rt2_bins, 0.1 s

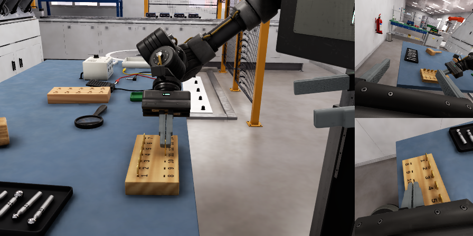R 539 0 63, 27 69 -67, 93 -37 0, 1. L 450 313 239, 86 -49 -17, -49 -87 4, 110. Camera 770 628 361, -36 -87 -34, -93 37 2

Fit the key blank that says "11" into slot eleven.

0 128 128 126 128 128 128 255 128 128 128 128 128 128 0
